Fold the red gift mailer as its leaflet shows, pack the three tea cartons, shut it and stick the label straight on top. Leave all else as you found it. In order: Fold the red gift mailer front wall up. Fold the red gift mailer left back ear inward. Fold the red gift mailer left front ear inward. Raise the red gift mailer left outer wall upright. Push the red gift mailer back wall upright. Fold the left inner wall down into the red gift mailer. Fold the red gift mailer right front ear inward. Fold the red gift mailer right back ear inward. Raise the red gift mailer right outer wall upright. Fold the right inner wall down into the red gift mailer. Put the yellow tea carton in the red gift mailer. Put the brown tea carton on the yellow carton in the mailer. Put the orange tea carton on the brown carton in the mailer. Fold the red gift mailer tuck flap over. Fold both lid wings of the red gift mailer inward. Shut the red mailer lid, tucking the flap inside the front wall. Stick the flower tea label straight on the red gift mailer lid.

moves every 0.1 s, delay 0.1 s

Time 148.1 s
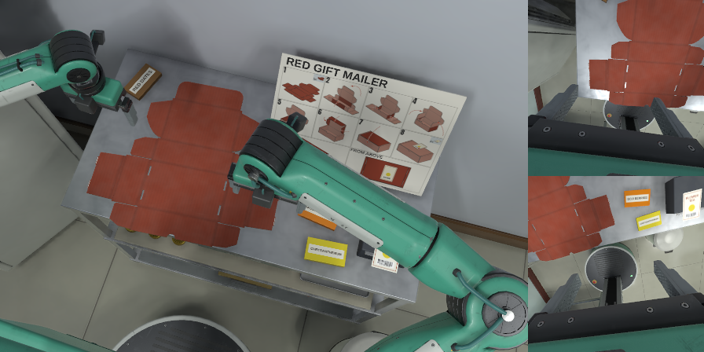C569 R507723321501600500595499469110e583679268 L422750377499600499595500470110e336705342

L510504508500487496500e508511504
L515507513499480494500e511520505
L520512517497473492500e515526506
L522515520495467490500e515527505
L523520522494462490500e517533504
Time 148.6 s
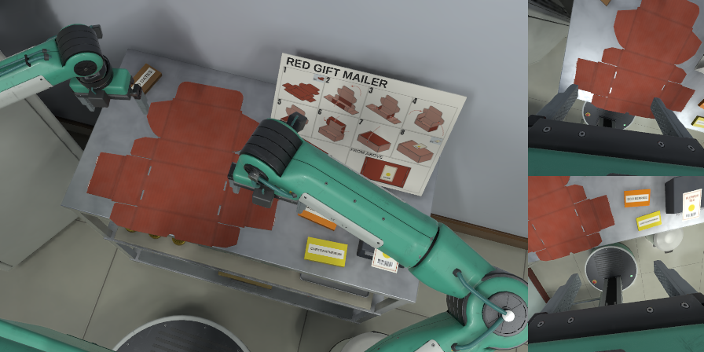C569 R507723321501600500595499469110e583679268 L429754384510600498599490504110e341715344

L522522524492459490500e519535503
L520527523489457490500e519540500
L517530522487457490500e518540498
L513532520486458491500e517538496
L509531517486462493500e515534494
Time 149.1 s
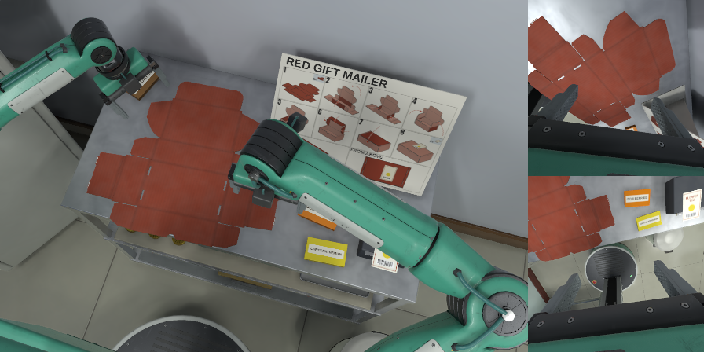C569 R507723321501600500595499469110e583679268 L440769396530595493566484573110e350734343

L506530512487467494500e513530494
L504526509488473495500e511525494
L502519506491480497500e508518495
L500511503495489499500e506509498
Le504504499
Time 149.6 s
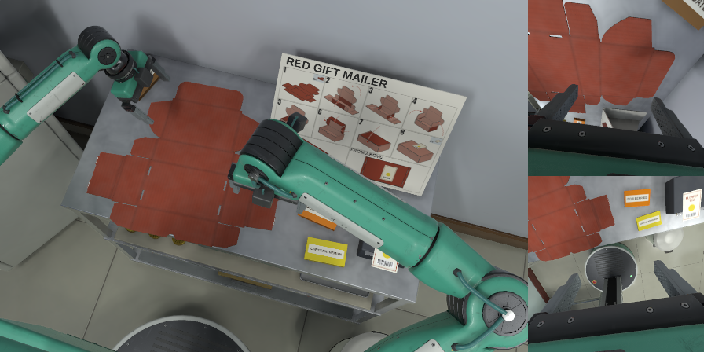C569 R507723321501600500595499469110e583679268 L442783402541591491522500598110e354745340

L500499499500499500500
hold
L500499499
L500499499
hold
L500498498
hold
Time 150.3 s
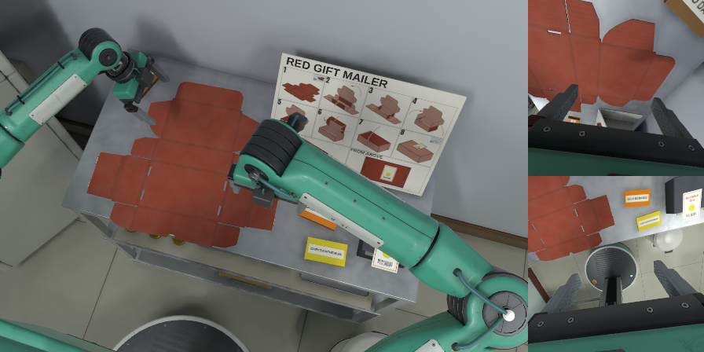C569 R507723321501600500595499469110e583679268 L442783402541591491520500598110e354745340

L500498498
hold
hold
L505511505500500497460
L511524511499500494460
L516537516498500491460
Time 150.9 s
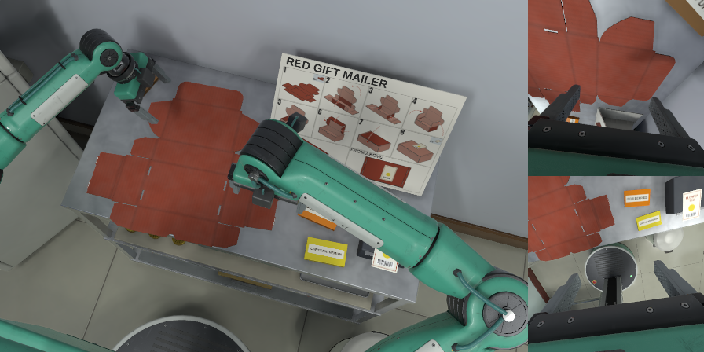C569 R507723321501600500595499469110e583679268 L444786403544590491520500598093e354746340

L518542519498500490460
L517546518499500491460
L514546514500500494460
L508539508500500497476
L503528503
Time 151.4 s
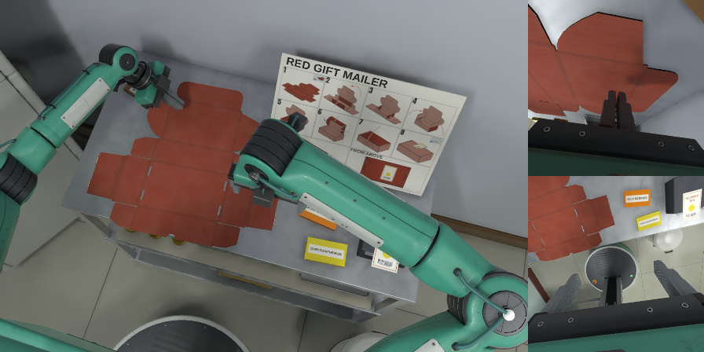C569 R507723321501600500595499469110e583679268 L452809411556582487521501598000e369754339

L499514497
L498504491
L496501484e485505495
L495501479
L493501475500500500500
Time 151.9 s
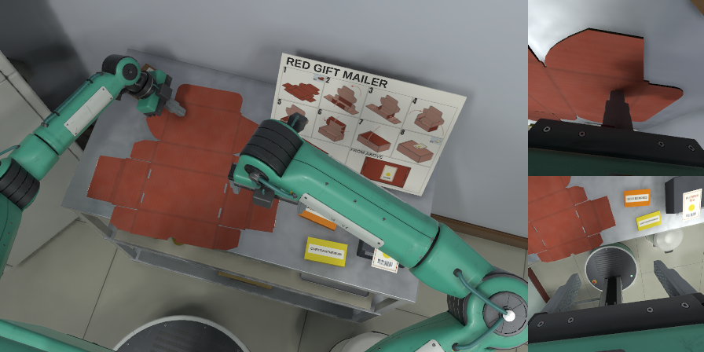C569 R507723321501600500595500469110e583679268 L451814407556582488521500598000e366758337

L493501473
L493501473
L494501476
L495501481
L496501486
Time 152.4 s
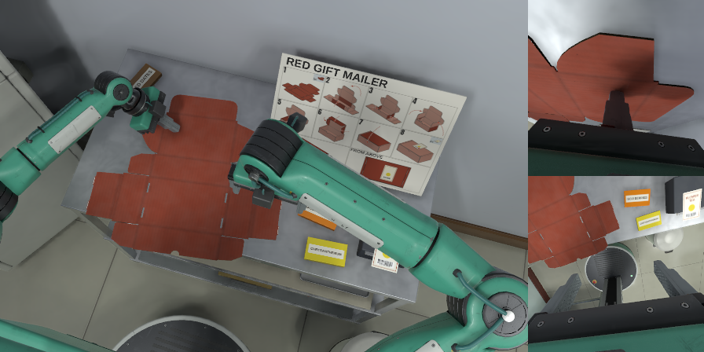C569 R507723321501600500595500469110e583679268 L448814396556582489520499598000e355762331

hold
hold
L500501498
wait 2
R498500498500500501500
R494503497499501503500
R488506496498502506500
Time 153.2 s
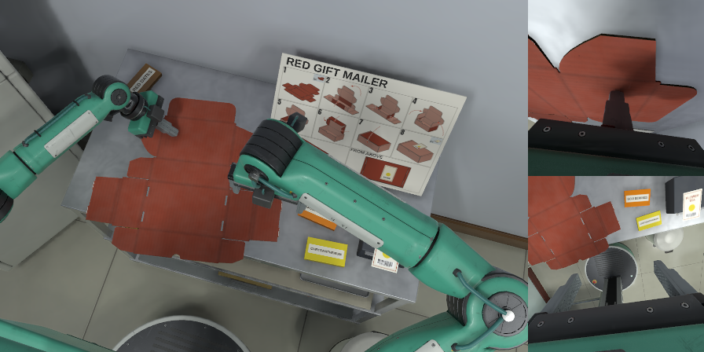C569 R506723321500600500595500469110e583680268 L447814394556582489520499598000e354763330

R481509494497503510500e500508503
R474511491495505514500e500509503
R468512489493507517500e502514503
R462512487492509520500e502519504
R457510485490511522500e502521504
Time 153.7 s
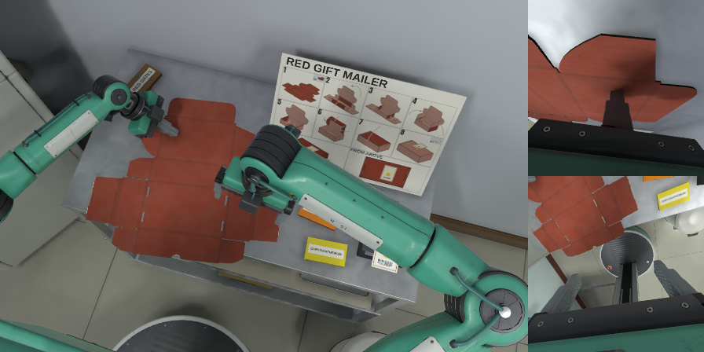C569 R494729317477597492590518460110e584686269 L447814394556582489520499598000e354762330

R453506484486514525500e501522504
R450501483483516527500e502526503
R449496485480519528500e503529502
R450490487476522529500e503532501
R453484491472524530500e502534500
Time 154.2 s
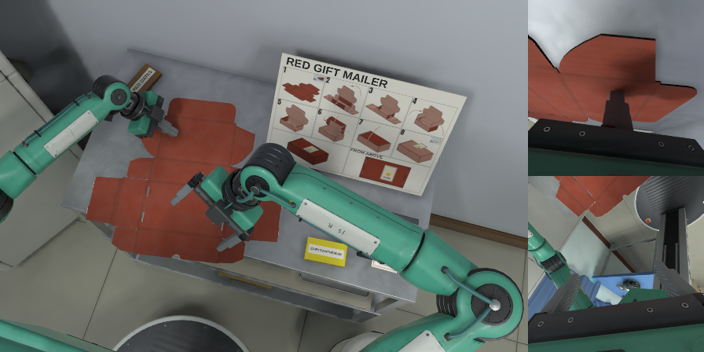C569 R471731310438576482565537434110e584695270 L447814394556582489520500598000e354763330

R459480498468526530500e502535498
R465479506464527529500e502536497
R473481514461528528500e501534496
R482486521458529526500
R491493527455530524500
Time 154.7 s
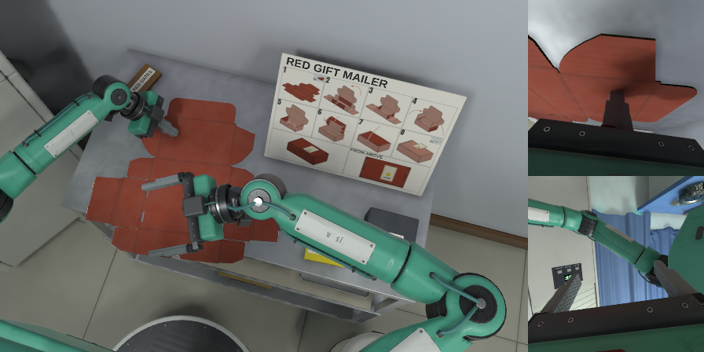C569 R451722311403524491511505401110e585712270 L447814394556582489521500598000e354762330

R499502532453530523500
R505514533452529521500
R511527532451528519500
R515539528451528517500
R519550521451527514500e497532486
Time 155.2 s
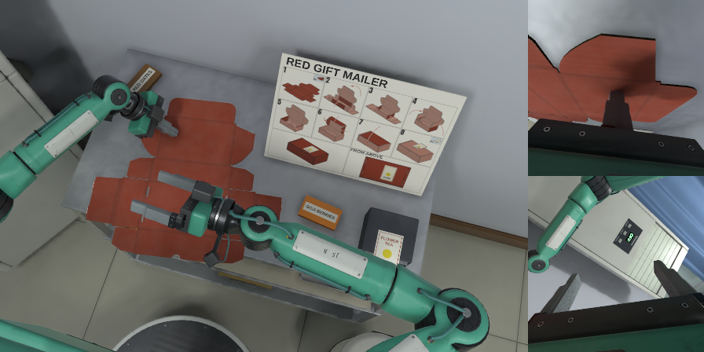C569 R452728329409497542477420444110e585732263 L447814394556582489521500598000e354762330

R520558512453525512500e497530485
R520564502454524509500e497527485
R519565492457523507500e497523487
R518563483460521505500e497521487
R516560477463519503500e497519488
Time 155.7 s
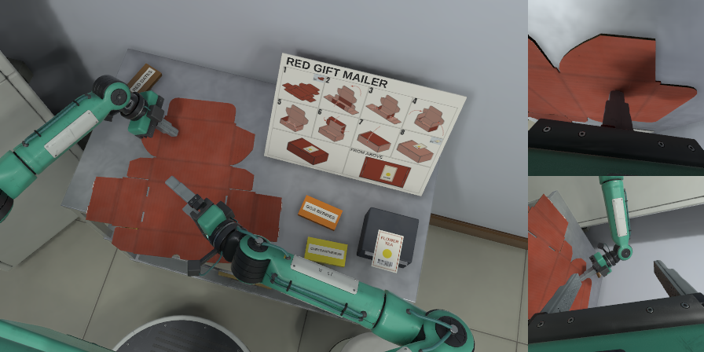C569 R462759332433530568489406531110e584747255 L447814394556582489521499598000e354763330

R514555472466517501500e497516489
R513549468469514500500e497513489
R511541468473512499500e498511490
R510534469477510498500e498510492
R507526473482508498500
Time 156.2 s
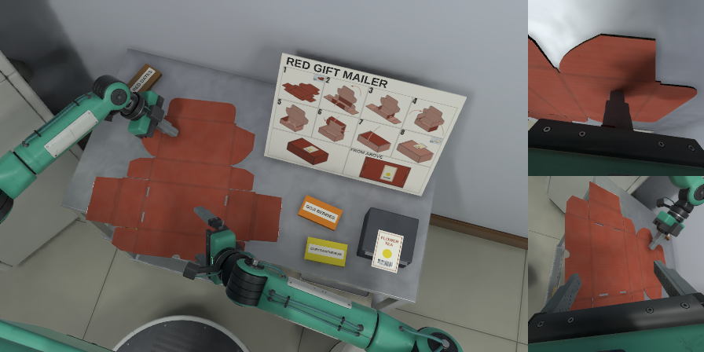C569 R469785317450565557506437578110e582754249 L447814394556582489521500598000e354762330

R506520478486506498500
R504513484490504499500
R502507490494502499500
R501502495498501499500
hold
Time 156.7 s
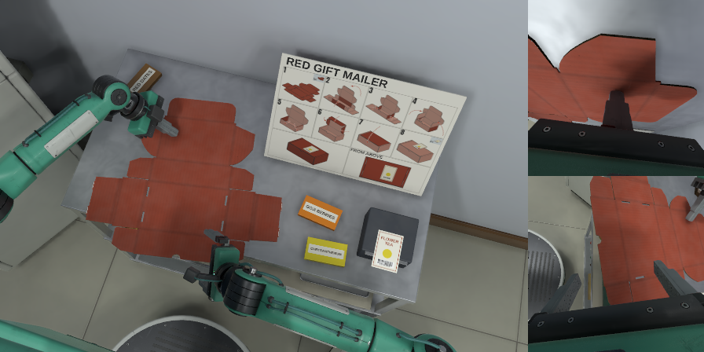C569 R471793308455576547511453588110e582756248 L447814394556582489521500598000e354763330

hold
hold
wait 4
R499505497508500499464
R498511495516500498460 L500502499
R497515493520500498460
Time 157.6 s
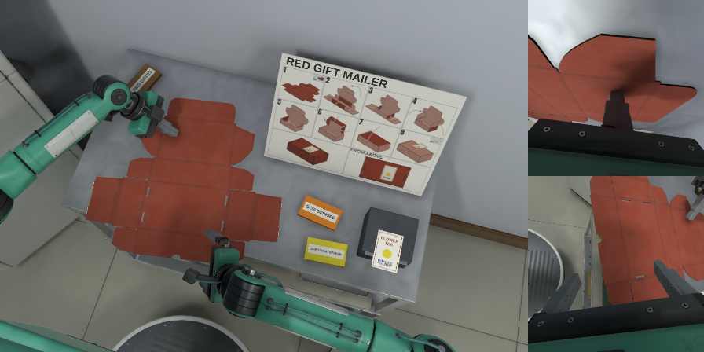C569 R471795308456573552511447584091e581759243 L447814394556582488521500598000e354763330

R497515493521500498460 L500503499
R497515494520500497468
R497514494520500497500 L500504499
R498514494520500497500
R498514494521500498500
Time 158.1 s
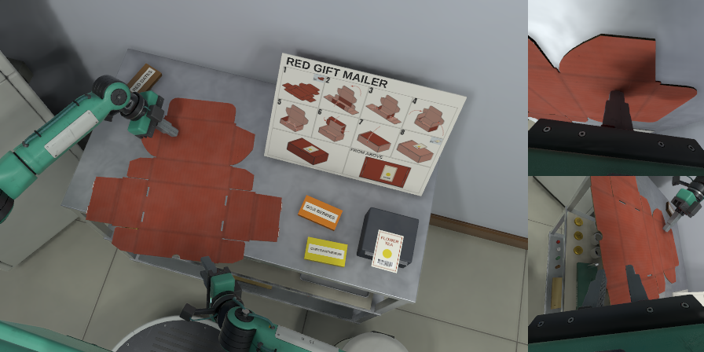C569 R469803305459552575508420560029e577771225 L447814394556582488521500598000e354763330

R497514495521500498500
R497515496521500497500
R496514499521500497500
R495513503520499497500
R494510507520499497500e481516489
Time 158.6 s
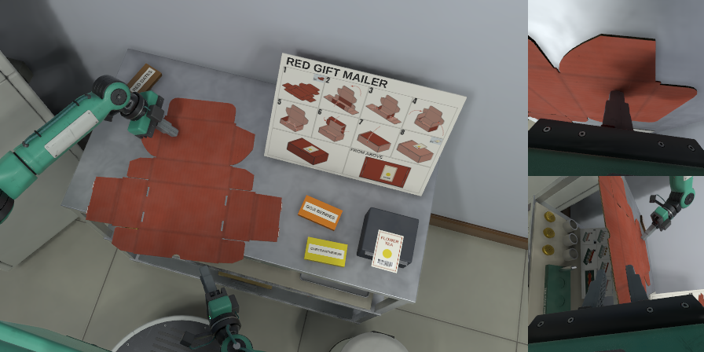C569 R468811303461523589504404527029e568781207 L447814394556582488521500598000e355763330

R493507513520500498500e482515502
R490504522516500498500
R486502530510500499500
R486500531505500499500
R488499526
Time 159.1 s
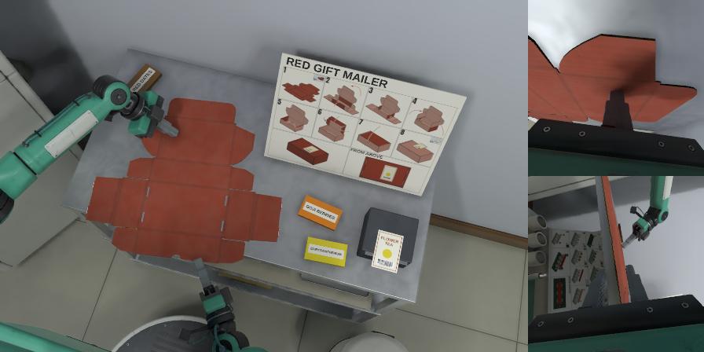C569 R464814312461501592500400502029e560787212 L447814394556582488521500598000e355763330

R494499515
R498499505500500500500
hold
R500499499500500500470
hold
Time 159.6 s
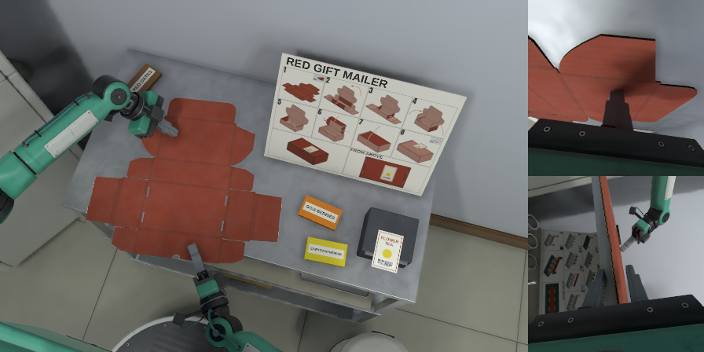C569 R460814319461500592500400500029e556790217 L447814394557582488521500598000e355763330

hold
R500500500
hold
hold
R501498501492500501500
R501496501484500502500
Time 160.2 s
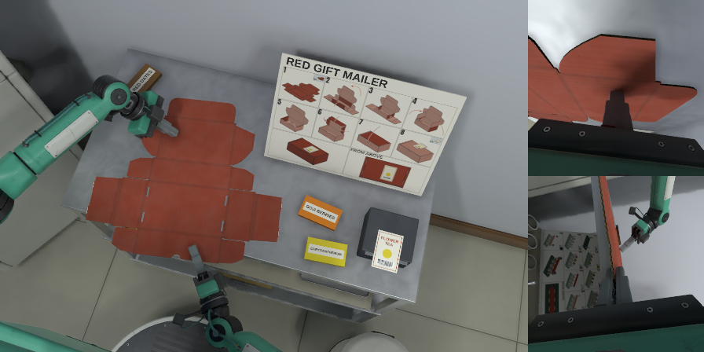C569 R460814319461501592500400501002e556790216 L447814394557582488521500598000e355763330

R501495501481500502500
R500495501481501502500
R499496502481501502500
R499496503480501502500 L501504499500501501500
R498497504479501503500 L501504500500503501500
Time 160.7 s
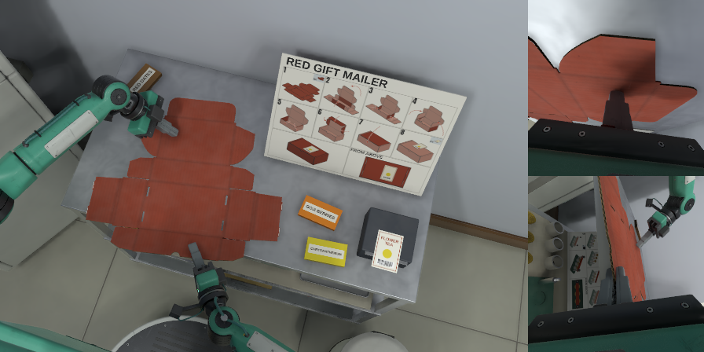C569 R460811320460528587504405532002e562785224 L447814394557582489521499598000e355763330

R497497504479502503500 L502504501499504500500
R496497505479502503500 L503504502499505500500
R496496506480502503500 L504504503500506501500
R496497507480503503500e501486538 L505504504500507501500
R495497507480503504500 L505504504500507500500
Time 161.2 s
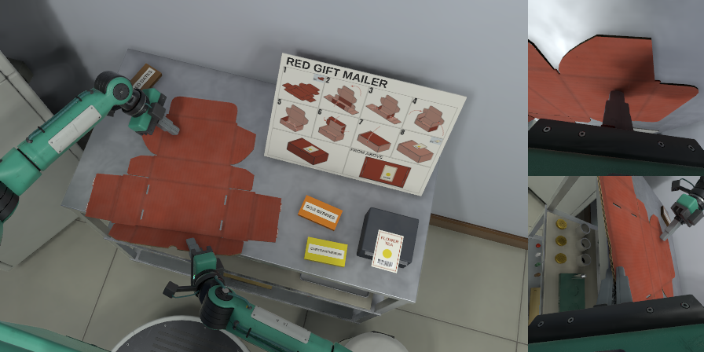C569 R459809322461555574510423563002e564779242 L448814396555582484529500596000e359761333

R495497507480503504500 L505504504500507500500
R495498507480503504500 L504504504500507501500
R495498508480504505500 L505504505500507501500
R496498508480504505500 L505504504500507500500
R496499508480503505500 L505504504500507500500
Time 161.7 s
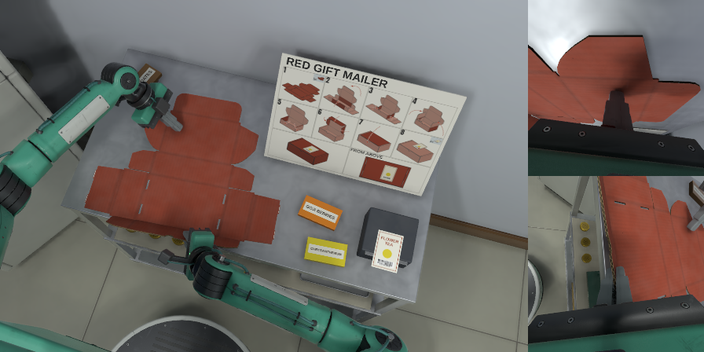C569 R457807326461575554518449584002e562773257 L450814398553582477541500591000e367759336

R496499507480503505500 L504504503500506501500
R497500507480503505500 L504504502500505501500
R498500507481503505500 L504504502500504500500
R499501506481502505500 L503504501500503500500
R500500506481502505500 L502504501500502500500
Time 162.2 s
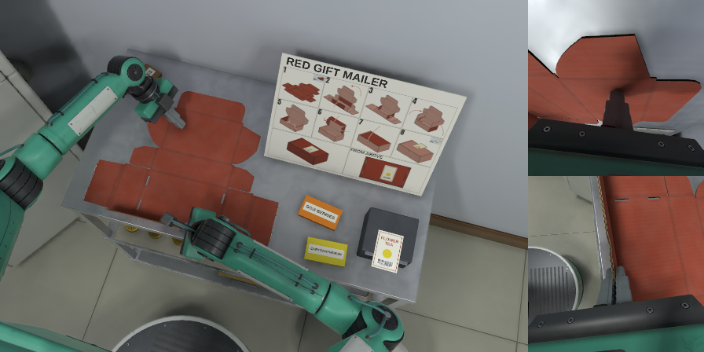C569 R456806330456585528525482595002e559768267 L452814400550582472549500587000e373756339

R500493505482501505500
R501484506485501504500
R502473508488501504500
R503466511490501503500
R504463517491501503500
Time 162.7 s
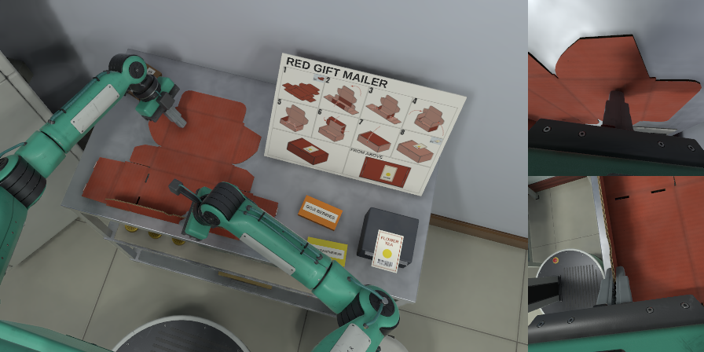C569 R456800332450586505526509596002e557765273 L452814400550581471550500586000e373756339

R506463523492501503500
R508466531491501503500
R510469538489501503500
R511475544489502503500
R512481546489502503500
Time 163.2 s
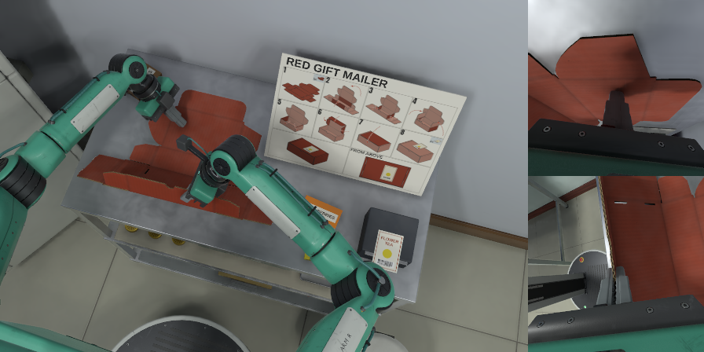C569 R460781346444582484523534591002e550753288 L452814400550582471550500587000e373756339

R512488545491502503500
R512493545493502502500
R512499543496502501500
R511504540500502500500
R511509536505502499500
